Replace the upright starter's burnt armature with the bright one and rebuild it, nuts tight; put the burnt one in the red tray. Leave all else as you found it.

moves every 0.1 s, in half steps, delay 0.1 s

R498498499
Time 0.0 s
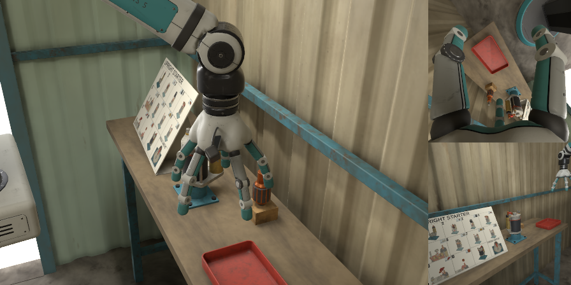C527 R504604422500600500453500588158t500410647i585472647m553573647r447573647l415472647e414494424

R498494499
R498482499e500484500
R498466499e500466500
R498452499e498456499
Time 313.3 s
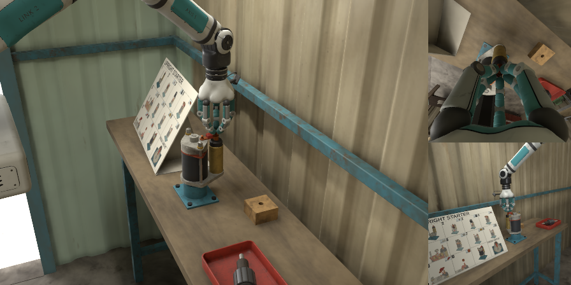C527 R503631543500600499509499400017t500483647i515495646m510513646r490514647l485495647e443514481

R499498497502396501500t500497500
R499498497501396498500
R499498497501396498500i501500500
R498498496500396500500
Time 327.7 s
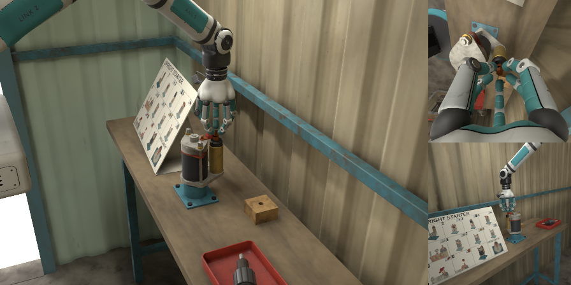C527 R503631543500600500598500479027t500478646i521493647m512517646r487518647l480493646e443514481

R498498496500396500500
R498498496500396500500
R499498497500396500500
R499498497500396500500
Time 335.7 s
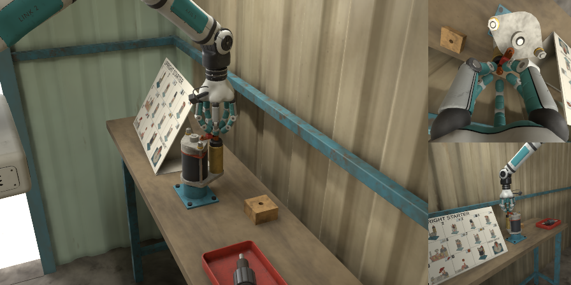C527 R503631543500600500494500600027t500479647i520493647m513517647r487518646l479493647e443514481

R499498497500394500500
R499498497500396500500
R499498497500396500500
R499498497500396500500
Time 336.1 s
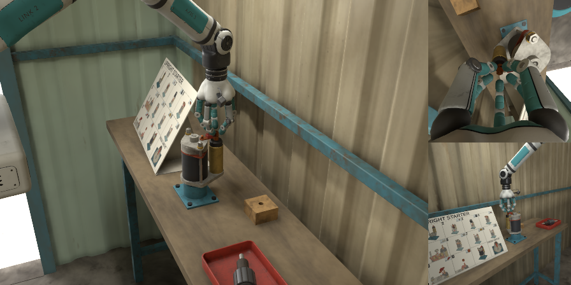C527 R503631543500600500425500566027t500479647i520493647m513517647r487518646l479493647e443514481

R498498496500396500500
R498496496502396501500
R499496497502396501500t500503500i497501500m498497500r502498500l504501500
R499498497500396500500t500505500i495502500m497496500r503496500l505502500
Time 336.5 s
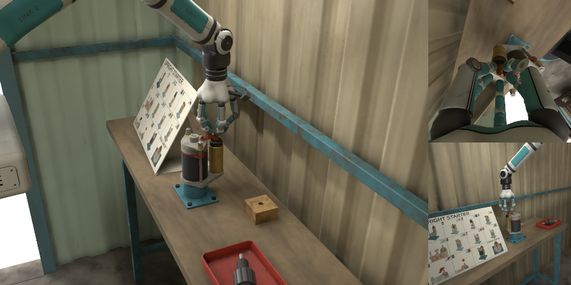C527 R503631543500600500400500492027t500479647i520493647m513517647r487518646l480493647e443514480

R499498497501416498500t500505500m497496500l505502500
R499498497501456498500t500505500i495502500m496495500r503496500l505502500
R500498496500488500500t500505500i495502500m496495500r503496500l505502500
R498498496t500505500i495501500m496495500r503496500l506502500
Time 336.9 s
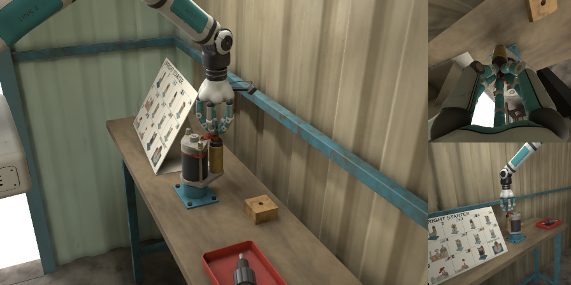C527 R503631543500600500416500446016t500485647i515495647m509512647r490514647l485495647e443514480

Rt500505500i494502500m496495500r503496500l506502500
Rt500505500i494502500m496495500r503495500l506502500
Rt500506499i494502499m495493501r503495499l508502501
R499500497t500507499i491503501r504494499
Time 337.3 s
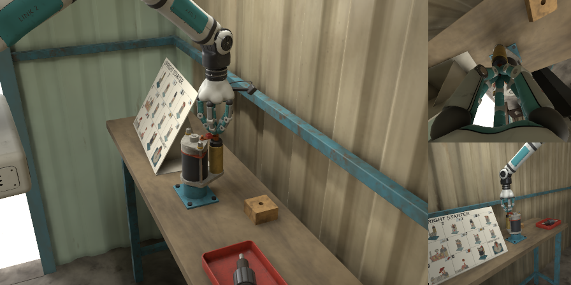C527 R503631543500600500416500446007t500489648i511496648m506509649r492510648l489497649e443514480

R499510497m498497497r505492501l506501499
R499520497500512500500t500505498i490503498m496494496r506492500l508502496
R499520497500552500500t500508494i485504489m491487492r507490491l515504492
R499520497500588500500
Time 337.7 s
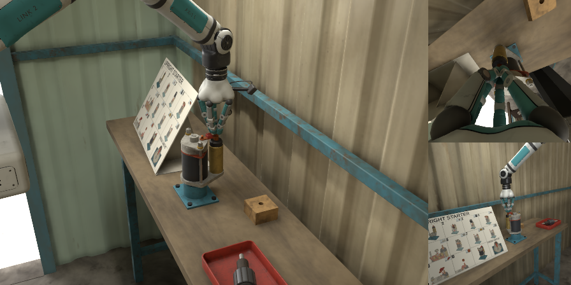C527 R503631543500600500411500454001t500493648i509498652m504507649r494509652l491500650e443514481

R499520497500604500500
R499520497500606500500t500507496i487503491m493490493r506490491l514502492
R499520497499606502500t500508496i485504491m492489493r507488492l515502492
R499520497499606502500t500509495i483505490m491488492r508487491l516503491
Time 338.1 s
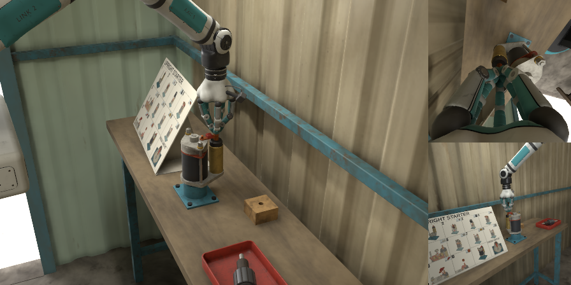C527 R503631543501600500404500528001t500492647i510497649m503504649r494510648l493499649e443514481

R500520496500606500500t500511494i482506488m490487491r509486490l517504490
R500520496500604500500i481508488m490487490r510485489l519504489
R500520496500604500500t500512493i480509487m489486489r511484489l520505488
R500520496500606500500t500513493i479509486m488485488r511483488l521505487
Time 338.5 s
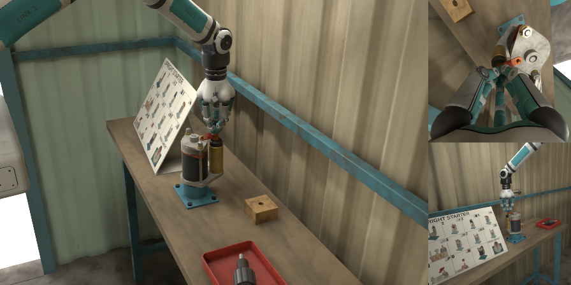C527 R503631543500600500452500588000t500492647i510495650m503503649r494510648l493499649e443514481

R499520494499606502500t500514492i477509485m488484487r512482487l522506486
R499520494499606502500t500515491i476509483m487483486r512481486l523506485
R499520494499606502500t500515490i475510482m486482485r513480485l525506484
R499520494500606500500t500516490i473510481m485481484r513479484l526507483
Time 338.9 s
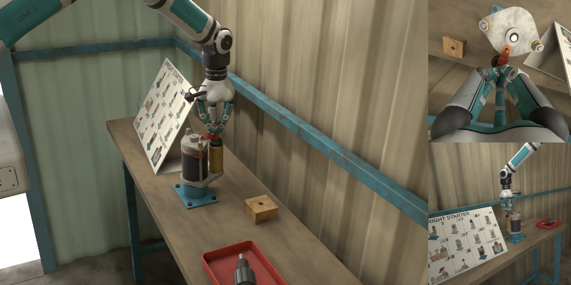C527 R503631543501600500529500596000t500492647i510495650m503503649r494510648l493499649e443514481

R499520494500606500500t500517489i472510480m485480482r514479482l527507481
R496520495499606502500i471511479m484479482r515478482l528508480
R496520495501606503500t500518488i470511478m483478480r515477480l529508479
R496520495501604503500t500519487i469511476m483477479r516476479l530508477
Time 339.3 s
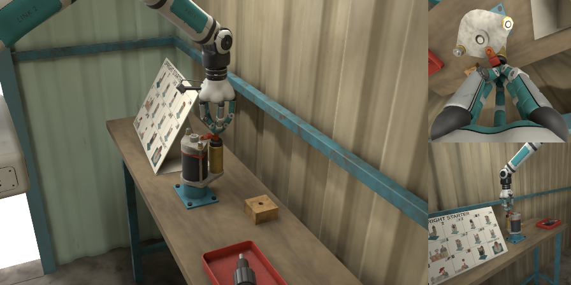C527 R504631543501600500588499547000t500492647i510496650m503503649r495510648l493499650e443515481

R496520495499604502500t500520487m482476478l531508477
R498520496500606500500t500520486i467512474m481475476r517474477l532508475
R495520497502606501500t500521486i467512473m480474475r517474476l534508474
R495520497502606501500t500521485i466512472r517473475l534508473
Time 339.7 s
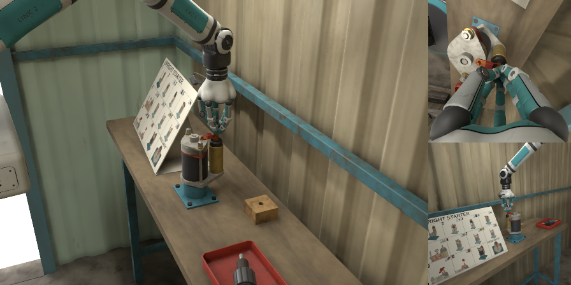C527 R504631542501600500596499470000t500493646i510496649m503503649r495510648l492500650e443515481

R494520499499606502500
R496520500499606502500
R496520500502606501500t500520486
R497520501502606501500
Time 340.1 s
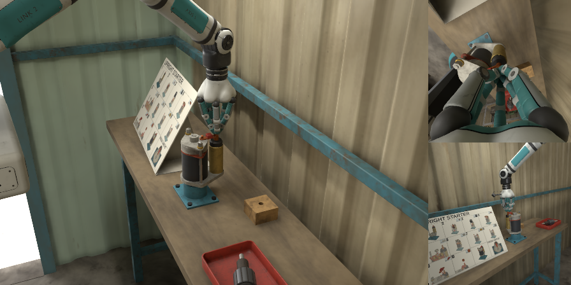C527 R504631542500600499546499411000t500494646i510496649m503503649r495511648l492501649e443515481

R497520501500606500500r517473476
R498520503500606500500t500513490i474509480m486481482r512479482l526504481
R499520502500604500500t500498497i493503491m498498493r501493493l506498492
R499514502500572500500t500487500i508498496m508512497r493504498l489493497
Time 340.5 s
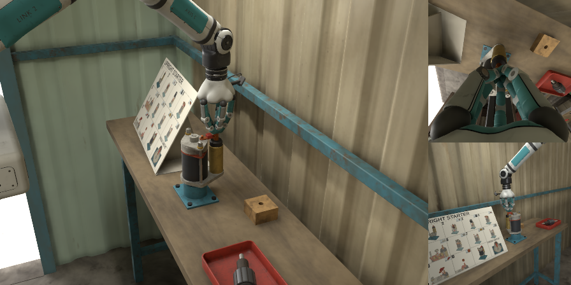C527 R503631542500600500470499405000t500493645i510496649m503504648r496512647l493502649e443515481

R500502500t500486502i510498498m509513499r492506500l486492498
R500494500503506499500t500488503m508513501r493505501l488493500
hold
Rm502503501l497498501
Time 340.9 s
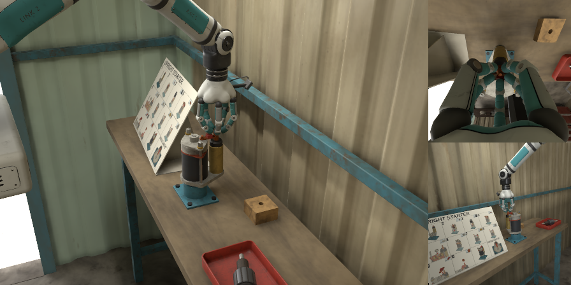C527 R503631543500600500450500414024t500479647i519494646m511516646r488517646l481494646e443514481

hold
hold
R499478497t500499500i501499500
R494454494500494500500t500496500i504498500m502503500r497503500l497499500
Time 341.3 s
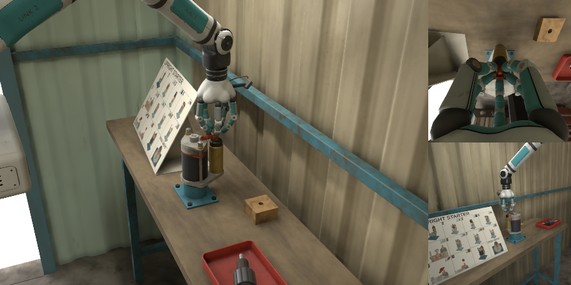C527 R503631543500600500450500414027t500478647i520494647m513518647r487517647l479493647e443514480

R478432486500476500500t500492500i508497500m505506500r495506500l493498500
R457424478500456500500t500490500i510497500m506508500r494509500l490497500
R436418470500436500500t500489500i511497500m507510500r493510500l489497500
R419420464500422500500t500489500i511497500m507510500r493510500l489496500
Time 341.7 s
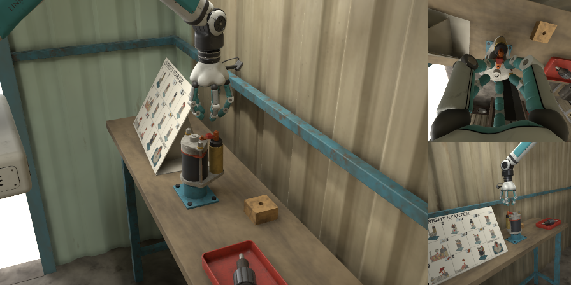C527 R497616540500600501472501404044t500469647i528491647m517524647r483524647l472491647e437503476

R412426460499416502500t500489500i512496500m507510500r493510500l489496500
R409434458497414501500t500489500i512496500m507510500r493510500l488496500
R407446457497420501500t500489500i512496500m507510500r493510500l488496500
R410462459499432502500t500489500i511496500m507510500r493510500l488497500
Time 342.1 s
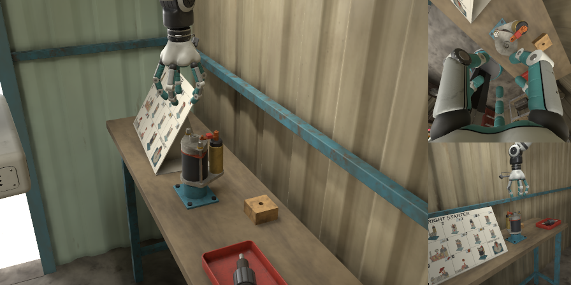C527 R478601532501600500534500406072t500456647i542487647m525535647r474535647l459486647e423485466

R433488468499452502500t500489500i511496500m507510500r493510500l489497500
R459510479499472502500t500492500i509497500l491497500
R480514490499488502500l495498500
Rm502502500
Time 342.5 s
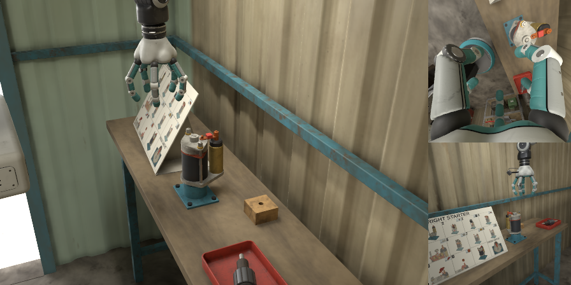C527 R465599526500600500562500421097t500443647i553482647m533546647r467546647l446483647e414478459

Ri501500500r499501500
Rt500499500
hold
hold
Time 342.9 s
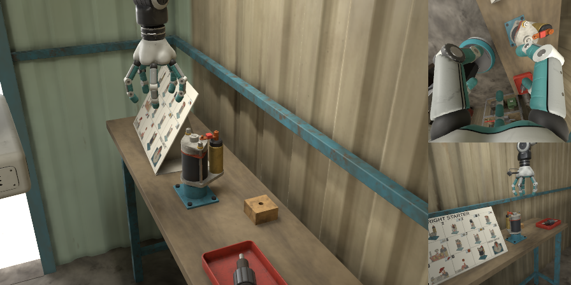C527 R465599526500600500562500421099t500442647i555482647m534547647r466547647l445482647e414478459

hold
hold
hold
hold
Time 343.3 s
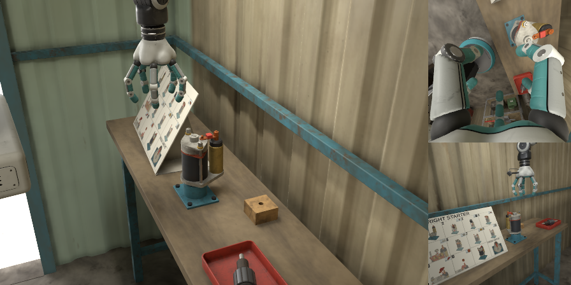C527 R465599526500600500562500421100t500442647i555482647m534547647r466547647l445482647e414478459

done
